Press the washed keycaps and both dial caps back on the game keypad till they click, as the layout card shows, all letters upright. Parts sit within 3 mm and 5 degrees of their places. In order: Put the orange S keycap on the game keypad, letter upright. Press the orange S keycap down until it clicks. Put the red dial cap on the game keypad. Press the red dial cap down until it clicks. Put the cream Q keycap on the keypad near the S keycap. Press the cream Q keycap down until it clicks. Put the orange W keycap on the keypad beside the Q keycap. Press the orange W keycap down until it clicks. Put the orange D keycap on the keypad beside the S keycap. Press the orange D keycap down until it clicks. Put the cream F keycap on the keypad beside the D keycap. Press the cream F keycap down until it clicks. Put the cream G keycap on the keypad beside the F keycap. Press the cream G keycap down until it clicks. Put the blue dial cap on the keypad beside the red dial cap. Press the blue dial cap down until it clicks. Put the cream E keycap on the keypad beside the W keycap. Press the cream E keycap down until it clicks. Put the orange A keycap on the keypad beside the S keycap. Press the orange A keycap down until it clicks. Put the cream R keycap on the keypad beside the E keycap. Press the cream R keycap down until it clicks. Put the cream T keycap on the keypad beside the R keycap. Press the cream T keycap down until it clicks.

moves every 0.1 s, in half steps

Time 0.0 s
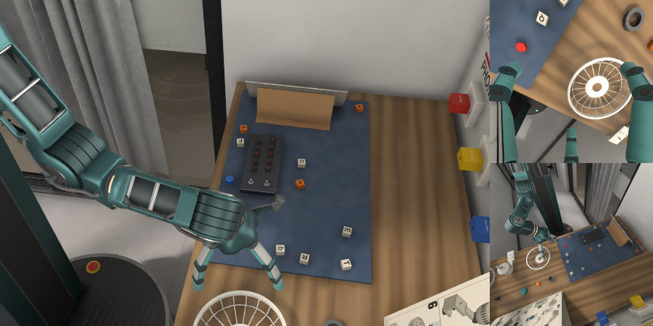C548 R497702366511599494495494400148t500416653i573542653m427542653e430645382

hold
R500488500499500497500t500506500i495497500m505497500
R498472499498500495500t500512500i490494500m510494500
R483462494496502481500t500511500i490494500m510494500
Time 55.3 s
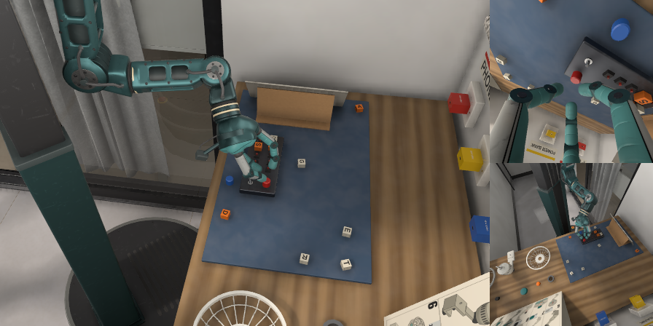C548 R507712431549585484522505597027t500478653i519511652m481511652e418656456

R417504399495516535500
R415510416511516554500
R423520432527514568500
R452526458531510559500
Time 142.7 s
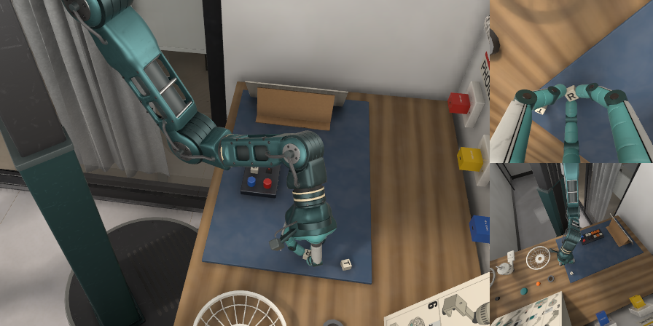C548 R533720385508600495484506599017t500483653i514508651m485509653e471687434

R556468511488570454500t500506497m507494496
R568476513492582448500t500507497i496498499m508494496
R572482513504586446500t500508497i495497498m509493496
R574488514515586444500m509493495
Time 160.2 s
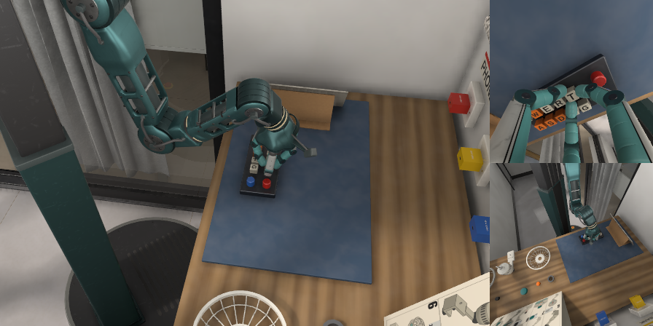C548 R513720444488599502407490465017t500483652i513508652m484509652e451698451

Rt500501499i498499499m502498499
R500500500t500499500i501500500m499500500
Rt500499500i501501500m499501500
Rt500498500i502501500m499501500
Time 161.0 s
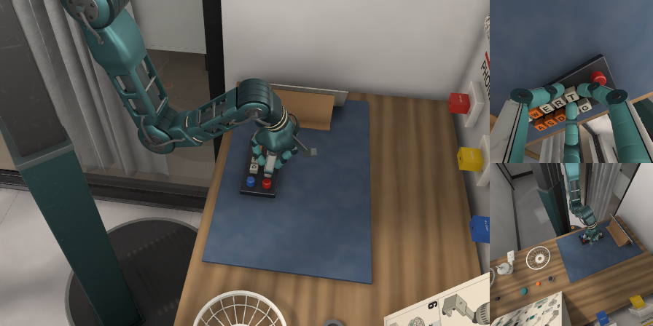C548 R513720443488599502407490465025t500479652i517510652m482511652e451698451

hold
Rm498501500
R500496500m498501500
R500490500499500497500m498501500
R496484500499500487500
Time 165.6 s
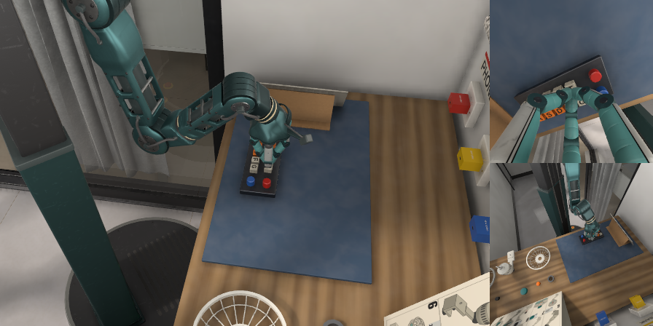C548 R513714444500600500409500458000t500494652i505503653m494503651e448699451

R494478500t500482500i519511500m481511501
Rt500477501i521512501m479512502
Rt500480502
hold
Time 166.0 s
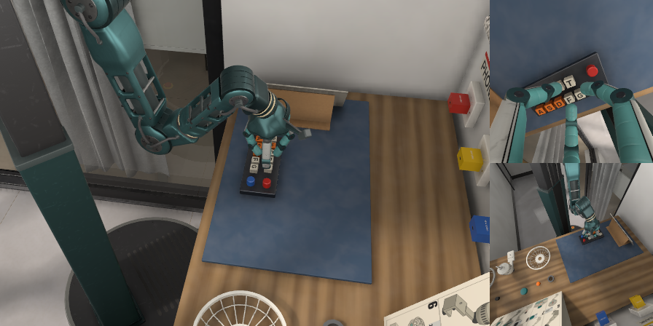C548 R512711444500600500409500458032t500475652i521512652m479512652e450698451

hold
R500498500
R500488500e500488500
R499474502e498472499
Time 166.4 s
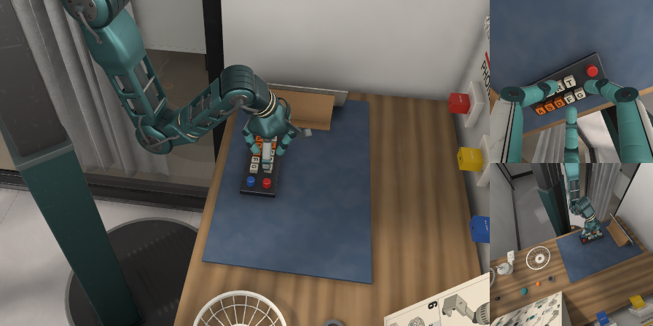C548 R512710444500600500409500458046t500469652i527515652m473516653e450697451

R500460500e500460500
R500450500e505456498
R500448500e508456497
R499454502e503458499
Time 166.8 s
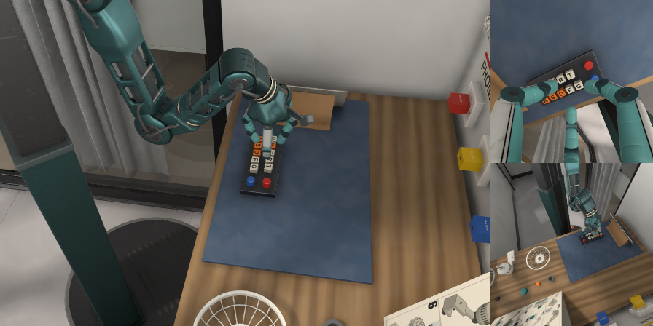C548 R512701444500600500409500458046t500469652i527515652m473516653e451688450

R500460500e500458500
R500462500e497460501
R500460500e500460500
R500458500e500460500
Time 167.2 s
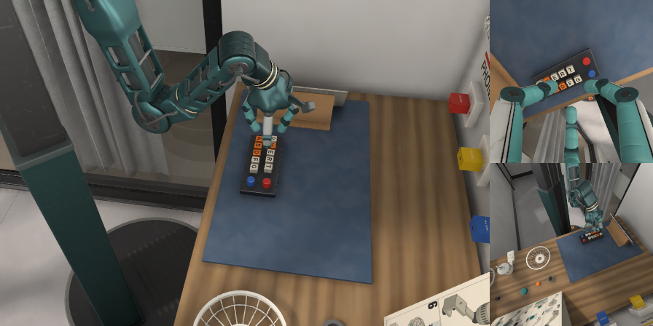C548 R512691444500600500409500458046t500469652i527515652m473516653e451679450

R500460500e498460499
R500462500e498460499
R500466500e496460500
R500476500e490464503
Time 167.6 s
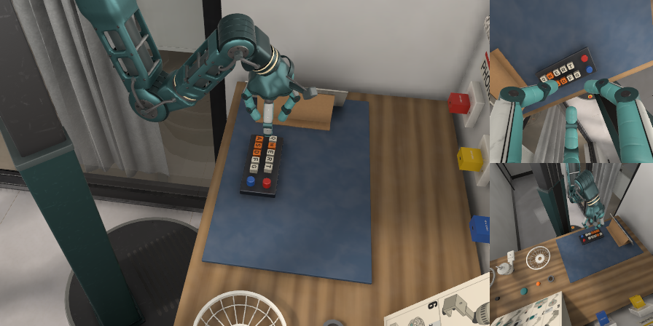C548 R512682444500600500409500458046t500469652i527515652m473516653e451671451

hold
hold
hold
hold
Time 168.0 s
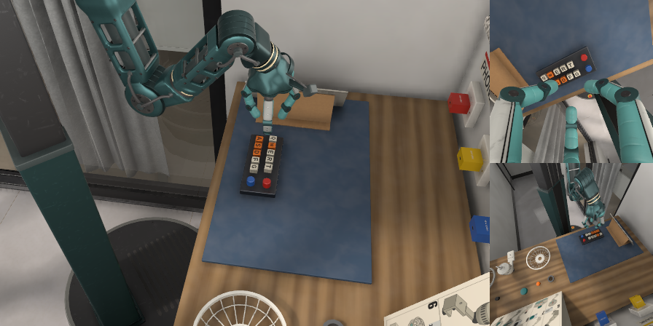C548 R512681444500600500409500458046t500469652i527515652m473516653e450668451

R500498500
hold
hold
hold
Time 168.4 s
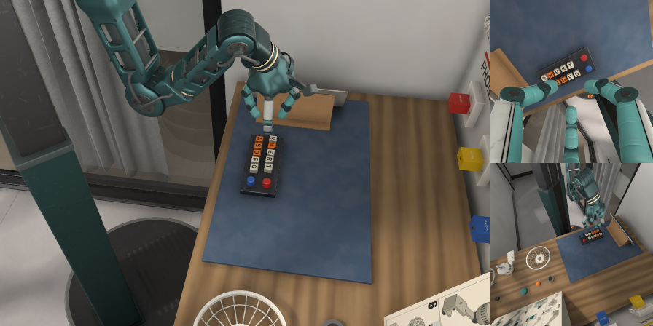C548 R512681444500600500409500458046t500469652i527515652m473516653e450668451

hold
hold
hold
hold
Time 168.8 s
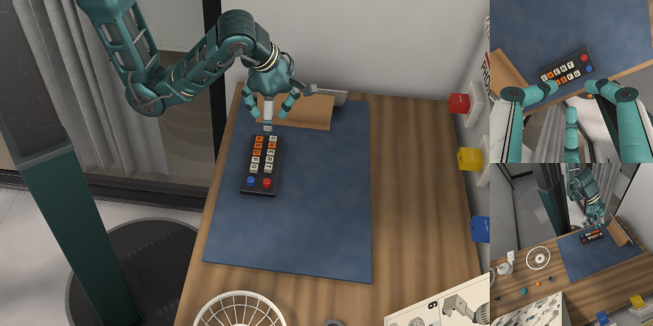C548 R512681444500600500409500458046t500469652i527515652m473516653e450668451

done
